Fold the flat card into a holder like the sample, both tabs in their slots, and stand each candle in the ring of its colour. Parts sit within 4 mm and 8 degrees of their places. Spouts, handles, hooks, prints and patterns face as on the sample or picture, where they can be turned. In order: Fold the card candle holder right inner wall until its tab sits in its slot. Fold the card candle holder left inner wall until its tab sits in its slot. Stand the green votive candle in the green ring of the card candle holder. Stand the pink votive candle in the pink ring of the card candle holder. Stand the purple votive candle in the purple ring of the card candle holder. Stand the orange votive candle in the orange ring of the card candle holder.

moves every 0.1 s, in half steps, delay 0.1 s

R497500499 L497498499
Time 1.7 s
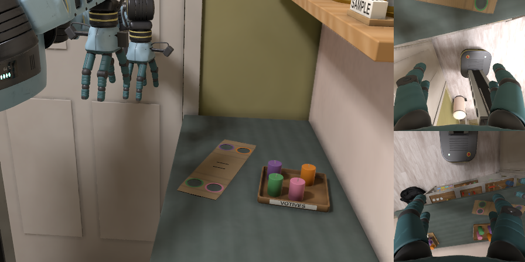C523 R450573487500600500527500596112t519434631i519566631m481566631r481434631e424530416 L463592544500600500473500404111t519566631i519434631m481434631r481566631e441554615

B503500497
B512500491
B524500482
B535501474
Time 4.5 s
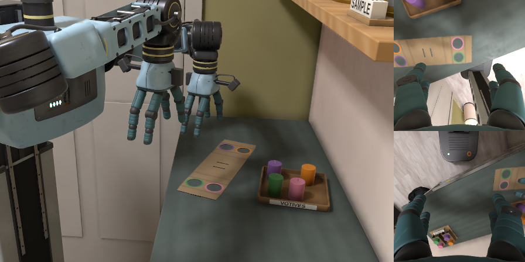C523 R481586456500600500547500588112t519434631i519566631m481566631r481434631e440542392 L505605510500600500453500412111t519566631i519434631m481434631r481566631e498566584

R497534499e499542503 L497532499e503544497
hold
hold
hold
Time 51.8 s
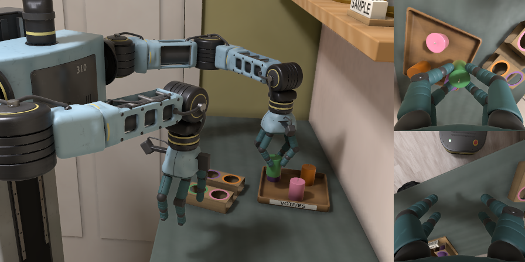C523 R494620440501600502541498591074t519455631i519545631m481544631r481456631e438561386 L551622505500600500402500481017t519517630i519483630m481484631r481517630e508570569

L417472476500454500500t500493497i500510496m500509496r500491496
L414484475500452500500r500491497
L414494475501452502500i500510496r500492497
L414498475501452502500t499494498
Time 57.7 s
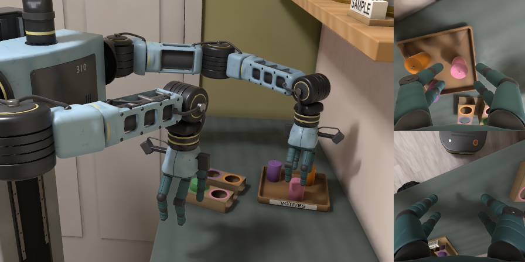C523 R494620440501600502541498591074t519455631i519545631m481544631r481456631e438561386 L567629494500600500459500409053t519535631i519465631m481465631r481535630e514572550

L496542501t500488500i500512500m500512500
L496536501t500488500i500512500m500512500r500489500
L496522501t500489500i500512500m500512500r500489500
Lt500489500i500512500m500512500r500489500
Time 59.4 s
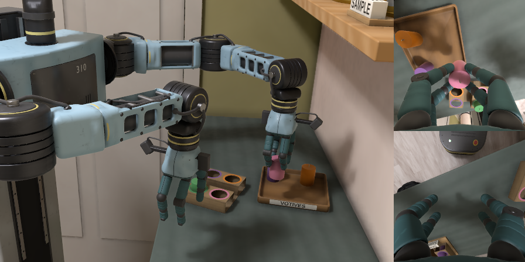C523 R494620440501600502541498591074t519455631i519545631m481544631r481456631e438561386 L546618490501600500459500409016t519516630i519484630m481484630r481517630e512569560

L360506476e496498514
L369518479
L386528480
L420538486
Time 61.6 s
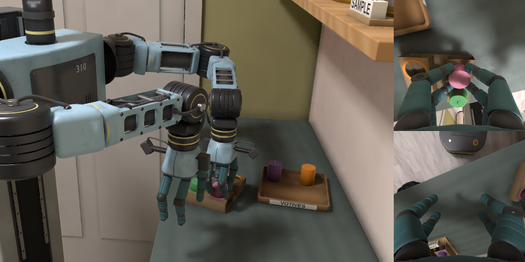C523 R494620439501600502541498591074t519455631i519545631m481544631r481456631e438561386 L517637486500600500459500409016t519516630i519484630m481484630r481517630e511575562

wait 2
Li500504499m500504499r500496499
L497498499t500499500i500501500m500501500r500499500
L497494499t500501500i500499500m500499500r500501500
L498486501t500503500i500497500m500497500r500503500
L498466501t500505500i500495500m500495500r500505500
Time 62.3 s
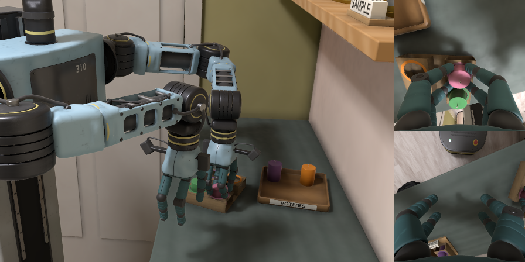C523 R494620439501600502541498591074t519455631i519545631m481544631r481456631e438561386 L517637486500600500459500409018t519517630i519482631m481483631r481518630e511575562

L501446504t500519500i500481500m500481500r500519500
L523438520500502500500i500479500m500478500r500517501
L549444541t499513501i500485500m500485500r500512501
L572462561i500494500m500494500
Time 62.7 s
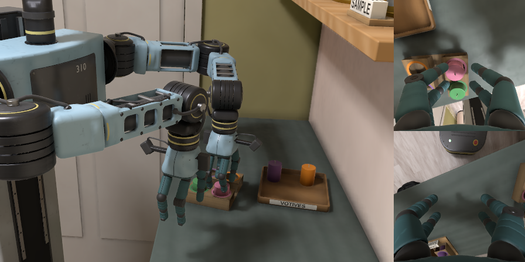C523 R494620439501600502541498591074t519455631i519545631m481544631r481456631e438561386 L519628487500600500458500409051t519534630i519466631m481466631r481533631e510572565

L586480573500502500500i500500501m500501500
L593492580i500501500m500501500
L595498581m500501500
L595498579502502499500e486492528
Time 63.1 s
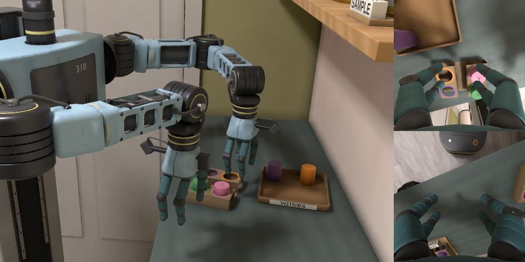C523 R494620440501600502541498591074t519455631i519545631m481544631r481456631e438561386 L534625500500600500457499410056t518536631i519464631m481464631r481535631e506571572

L592500578
L586502573501502497500
L578508567
L560514550501502497500
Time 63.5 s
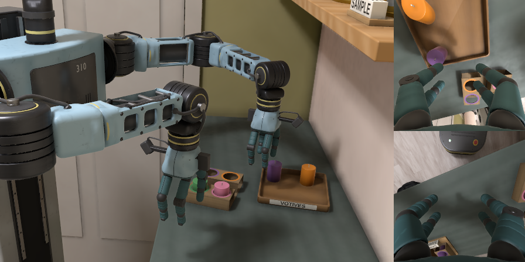C523 R494620440501600502541498591074t519455631i519545631m481544631r481456631e438561386 L549625513499600500456499410055t518536631i519464631m481464631r481535631e505570575

L540520533
L520516517
hold
hold
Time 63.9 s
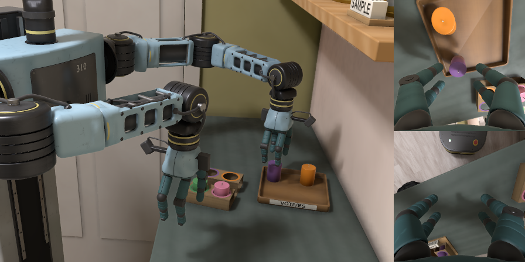C523 R494620440501600501541498591074t519455631i519545631m481544631r481456631e438561386 L556628518500600500456500410055t518536631i519464631m481464631r481535631e505571575

hold
hold
L496518499t500488500i500512500m500512500r500488500
L497536499
L497542499t500488500i500512500m500512500r500488500
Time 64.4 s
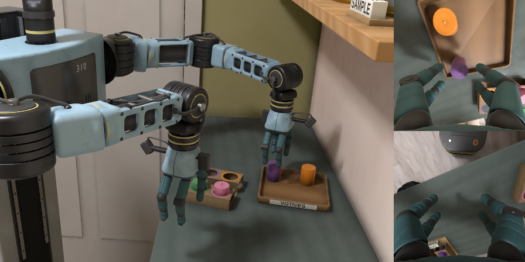C523 R494620440501600501541498591074t519455631i519545631m481544631r481456631e438561386 L556630519500600500456500410046t518531632i519468631m481468631r481531632e505571575

L497534499t500487500i500512500m500512500r500487500
L496520499t500487500i500512500m500512500r500487500
Lt500496500i500506500m500507500r500494500
Lt500496498i500506498m500507498r500493498
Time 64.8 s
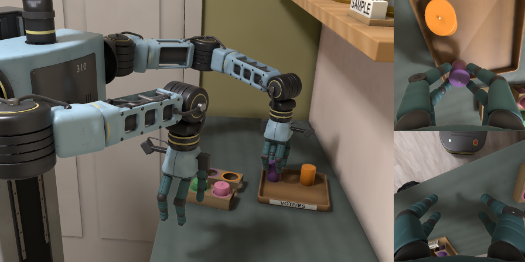C523 R494620440501600501541498591074t519455631i519545631m481544631r481456631e438561386 L556636518500600500456500410018t518516632i519481631m481481632r481517632e505573575

L498502501t500494497i500511496m500511496r500490496
Lt500491496i500513495m500513495r500487494
L498496501
L497476499i500511496
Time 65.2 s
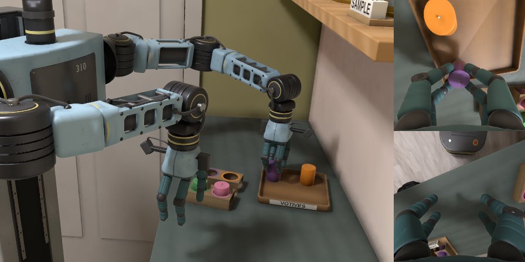C523 R494620440501600502541498591074t519455631i519545631m481544631r481456631e438561386 L556636519500600500456500410016t518515630i519483631m481483631r481516631e505573575

L496448499
L480422496
L460408494
L429424489
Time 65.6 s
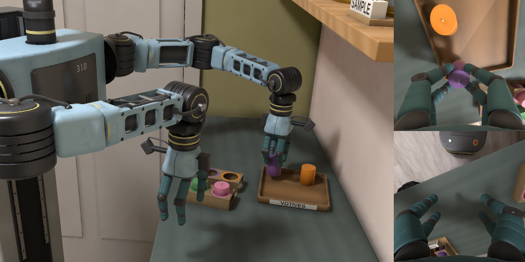C523 R494620440501600501541498591074t519455631i519545631m481544631r481456631e438561386 L555627518500600500456500410015t518515630i519483631m481483631r481516631e504570577

L403446485
L383470483
L377486483
L372496482
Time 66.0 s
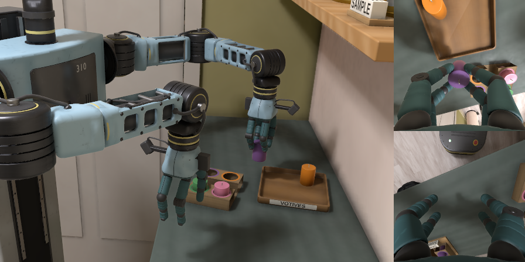C523 R494620440501600502541498591074t519455631i519545631m481544631r481456631e438561386 L539619516501600500456501410015t518515630i519483631m481483631r481516631e500569583

L374506481
L383518483
L401530486
L432538490
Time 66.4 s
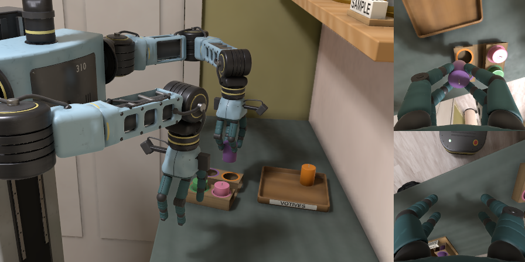C523 R494620440501600502541498591074t519455631i519545631m481544631r481456631e438561386 L520620513501600500456501410015t518515630i519483631m481483631r481516631e497569586

L460540494
L482528497
hold
hold
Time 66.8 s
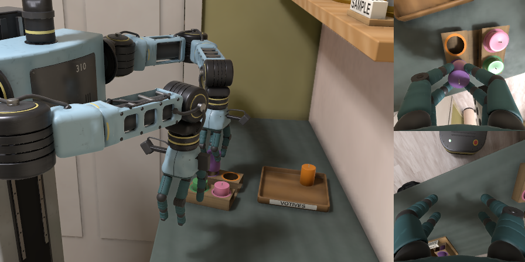C523 R494620440501600502541498591074t519455631i519545631m481544631r481456631e438561386 L513626512500600500456501410015t518515630i519483631m481483631r481516631e496570586

hold
hold
L491502505
L487506511t500494498i500512495m500512495
L487514511
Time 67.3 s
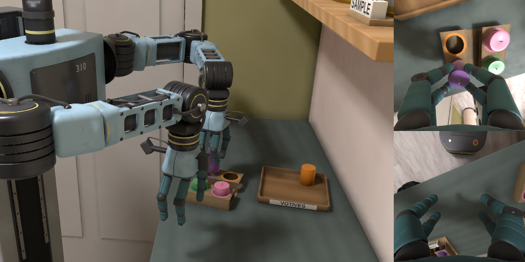C523 R494620440501600502541498591074t519455631i519545631m481544631r481456631e438561386 L513627512500600500456500410015t518515630i519483631m481483631r481516631e496570587

L489522506
L494532502
L498538501
L497538499e505502496
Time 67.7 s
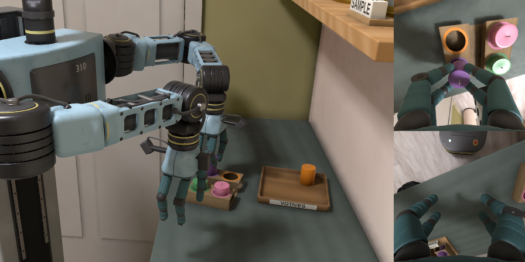C523 R494620440501600501541498591074t519455631i519545631m481544631r481456631e438561386 L512631513500600500456500410015t519515630i519484630m481483630r481516631e495571588

L497532499
L497520499
hold
hold
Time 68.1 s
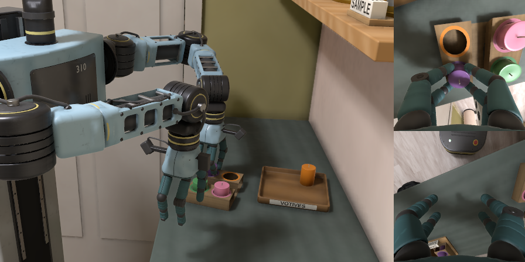C523 R494620440501600501541498591074t519455631i519545631m481544631r481456631e438561386 L512636513500600500456500410015t519515630i519484630m481483630r481516631e495572587

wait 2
Lt500497499i500506498m500506498r500494498
L497496499t500501500i500500501m500500501r500501500
L497494499t500502500i500498500m500498500r500502500
L497486499t500504500i500496500m500496500r500504500
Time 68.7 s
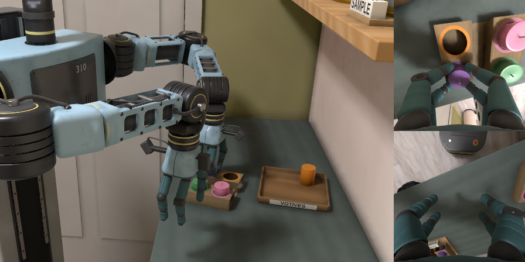C523 R494620440501600501541498591074t519455631i519545631m481544631r481456631e438561386 L512636513500600500456500410018t519517631i519482631m481482631r481518631e495572587

L498466501t500511500i500489500m500489500r500511500
L504444501t500521500i500479500m500479500r500520500
L536438501500506500500t500516500i500482500m500482500r500516500
L573446500500514500500t500509500i500490500m500490500r500510500
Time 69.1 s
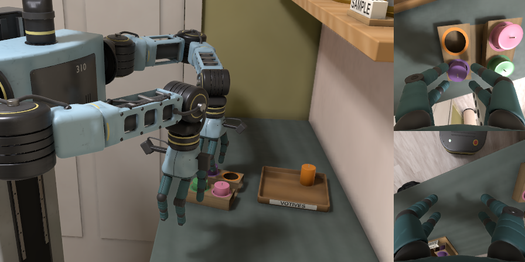C523 R494620440501600501541498591074t519455631i519545631m481544631r481456631e438561386 L513629513500600500455500411051t519534631i519467631m481466631r481533631e495570588

L607466499500520500500i500498500m500498500r500503500
L621484499500522500500
L628494501499522498500
L630498500499524498500
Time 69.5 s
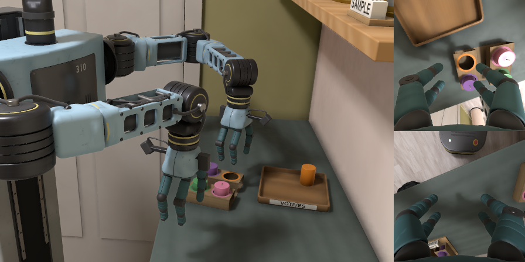C523 R494620440501600501541498591074t519455631i519545631m481544631r481456631e438561386 L533625513499600500445499417055t519536631i519464631m481464631r481535631e500570583

L631498502499524498500
L632498500501524497500e541496437
L632500500501524496500
L630500500501524496500
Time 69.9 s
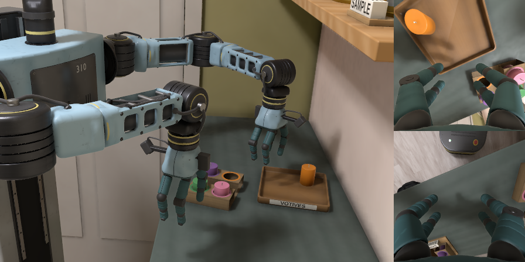C523 R494620440501600501541498591074t519455631i519545631m481544631r481456631e438561386 L555625514498600500434499425055t519536631i519464631m481464631r481535631e506570573

L622504501501522496500
L611508500501520496500
L584516500501516496500
L555520501
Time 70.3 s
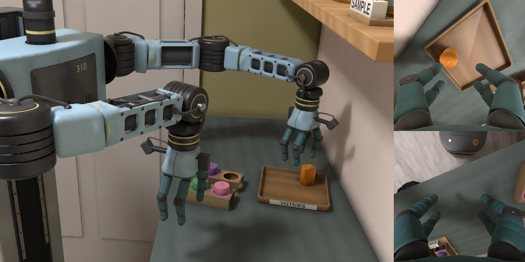C523 R494620440501600501541498591074t519455631i519545631m481544631r481456631e438561386 L575626514499600499425499434055t519536631i519464631m481464631r481535631e512570558

L528518502
L511510501501502497500
hold
hold
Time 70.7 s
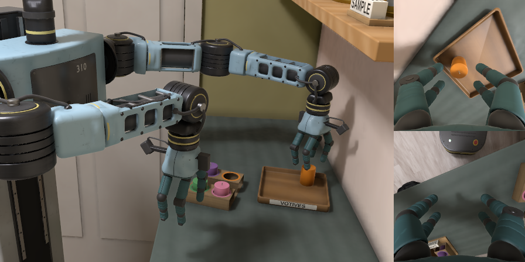C523 R494620440501600501541498591074t519455631i519545631m481544631r481456631e438561386 L579628514499600500424500435055t519536631i519464631m481464631r481535631e513571555

hold
L496516501t500494500i500506500m500506500r500494500
L496534501t500488500i500512500m500512500r500488500
L496542501t500488500i500512500m500512500r500488500
L497536499t500488500i500512500m500512500r500488500
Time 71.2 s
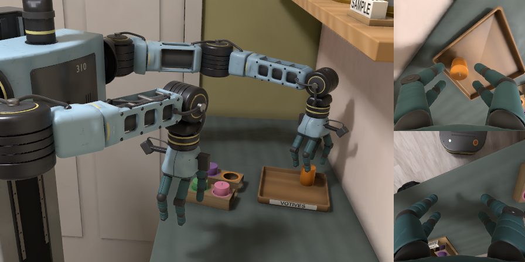C523 R494620440501600501541498591074t519455631i519545631m481544631r481456631e438561386 L579632514500600500424500435041t519528631i519471631m481471631r481529631e513573554

L497522499t500488500i500512500m500512500r500488500
Lt500489500i500512500m500512500r500488500
Lt500498500i500505499m500505499r500495499
L496498501t500496498i500509497m500509497r500491497
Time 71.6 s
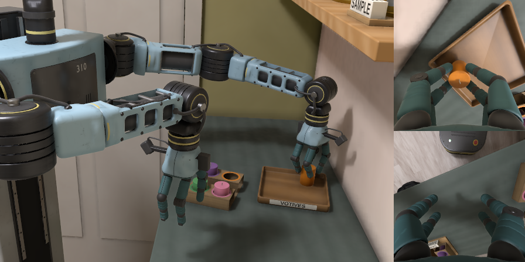C523 R494620440501600502541498591074t519455631i519545631m481544631r481456631e438561386 L579636514500600500424500435017t519516631i519483632m481482632r481517632e513574554

Lt500493496i500513494m500514494r500487494
L496494501i500512495m500513495
L496474499t500494498
L493448498i500510496
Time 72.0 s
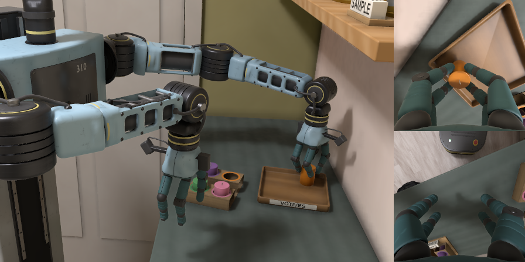C523 R494620440501600501541498591074t519455631i519545631m481544631r481456631e438561386 L579636514500600500424500435015t519515630i519484630m481483631r481516631e513573554

L480422498500496500500
L461410496500490500500r500489496
L431422493500482500500
L403446491500474500500
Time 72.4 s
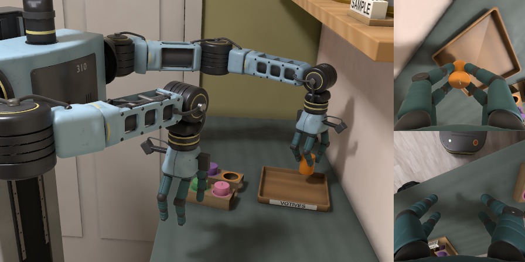C523 R494620440501600502541498591074t519455631i519545631m481544631r481456631e438561386 L575624514500600500426500433015t519516630i519484630m481483631r481516631e512569560

L383468489500468500500
L374484488501466502500
L372492488501464502500
L372498488499464503500
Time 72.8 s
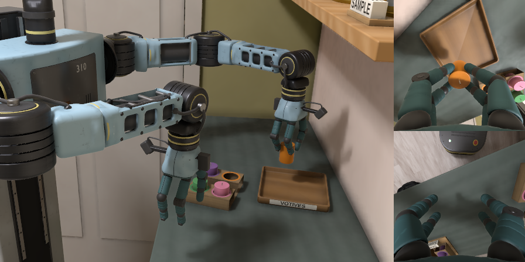C523 R494620440501600502541498591074t519455631i519545631m481544631r481456631e438561386 L557618512501600500439501421015t519516630i519484630m481483631r481516631e507568572

L372504488499464503500
L374508488499466503500e478498536
L383518489501468504500e482500529
L400530490501474504500e487502519
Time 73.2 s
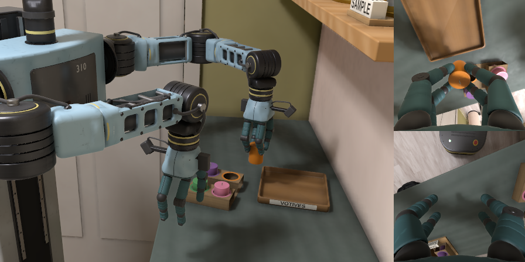C523 R494620440501600502541498591074t519455631i519545631m481544631r481456631e438561386 L536619510502600500456501410015t519516630i519484630m481483631r481516631e502568580

L431538493501482504500
L461540496499490503500
L482528497
hold
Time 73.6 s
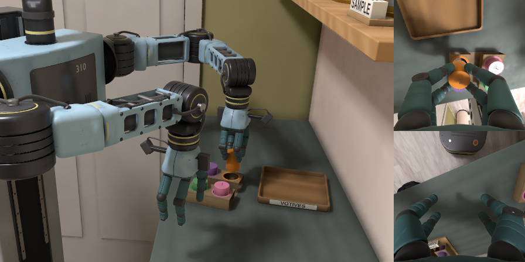C523 R494620440501600502541498591074t519455631i519545631m481544631r481456631e438561386 L526625509501600500465500406015t519516630i519484630m481483631r481516631e501569581

hold
hold
hold
L498506501
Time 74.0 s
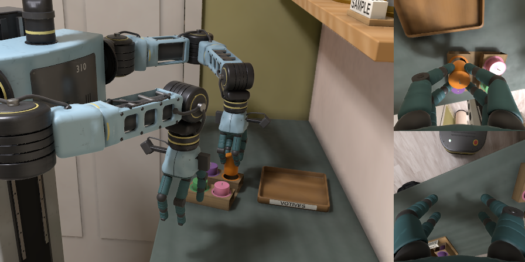C523 R494620440501600501541498591074t519455631i519545631m481544631r481456631e438561386 L525626509500600500466500406015t519516630i519484630m481483631r481516631e501570582

L498512501
L498522501
L498528501
L498534501
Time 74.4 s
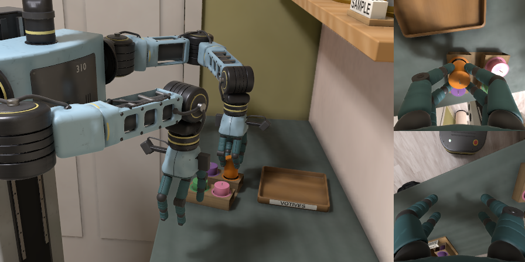C523 R494620440501600501541498591074t519455631i519545631m481544631r481456631e438561386 L525630509500600500466500406015t519516630i519484630m481483631r481516631e501570581

L497536499
L498534501
L497528499
L496518501
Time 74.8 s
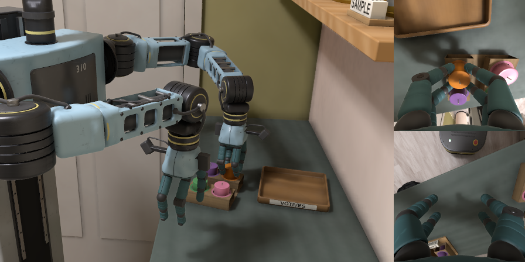C523 R494620440501600501541498591074t519455631i519545631m481544631r481456631e438561386 L525636509500600500466500406015t519516630i519484630m481483631r481516631e501572581

L497508499
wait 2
Lt500496499i500507498m500509497r500491497
L497498499t500499499i500502499m500503499r500497499
L497494499t500501500i500499500m500499500r500501500
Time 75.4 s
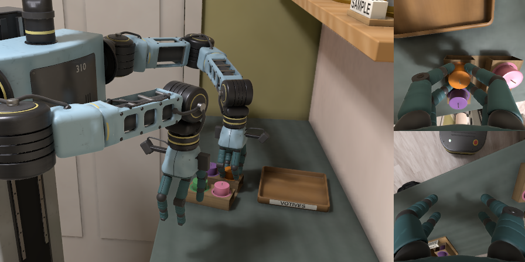C523 R494620440501600501541498591074t519455631i519545631m481544631r481456631e438561386 L526637509500600500466500406015t519516630i519484631m481483631r481516631e501572581

L497488499t500503500i500497500m500497500r500503500
L497470499t500505500i500495500m500495500r500505500
L498452501t500519501i500482500m500482500r500518500
L498438501i500478500m500479500r500518500
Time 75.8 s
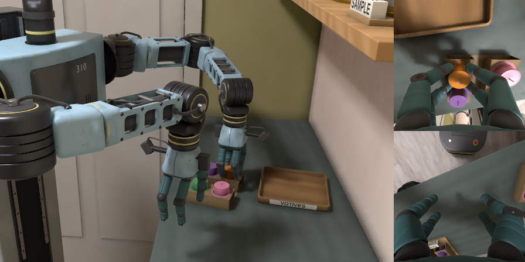C523 R494620440501600501541498591074t519455631i519545631m481544631r481456631e438561386 L526634509500600499466500406023t519520630i519480631m481480631r481520631e501571581

L496436501i500485500m500486500r500513500
L497436499t499504500i500494500m500495500
L497440499
L497446499
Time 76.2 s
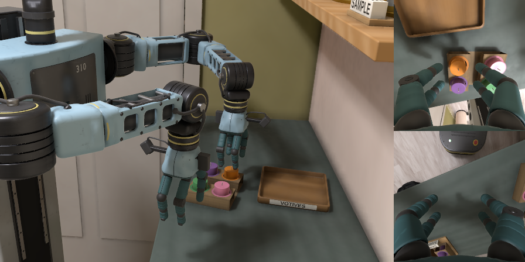C523 R494620440501600501541498591074t519455631i519545631m481544631r481456631e438561386 L525624509501600499466500406055t519535631i519464631m481464631r481535631e500569582

L497458499
L497472499
hold
hold
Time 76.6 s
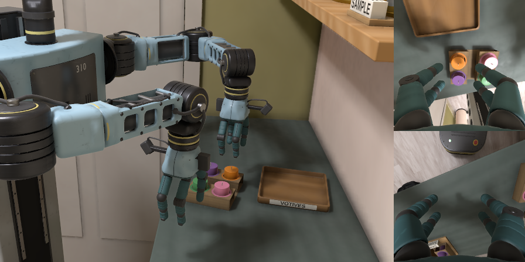C523 R494620440501600501541498591074t519455631i519545631m481544631r481456631e438561386 L525617509500600499466500406055t518535631i519464631m481464631r481535631e501568581

hold
hold
hold
hold
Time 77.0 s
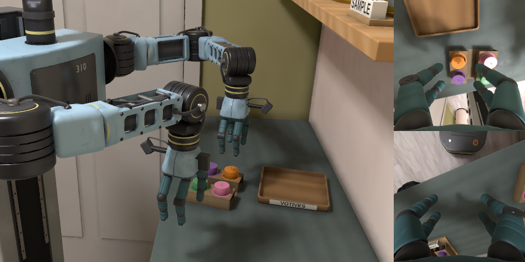C523 R494620440501600501541498591074t519455631i519545631m481544631r481456631e438561386 L526617509500600500466500406055t518535631i519464631m481464631r481535631e501568581

hold
hold
hold
hold
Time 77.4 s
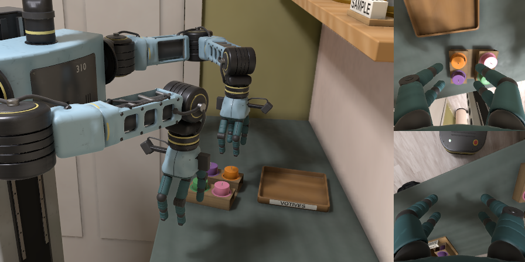C523 R494620440501600501541498591074t519455631i519545631m481544631r481456631e438561386 L526617509500600500466500406055t518535631i519464631m481464631r481535631e501568581

done
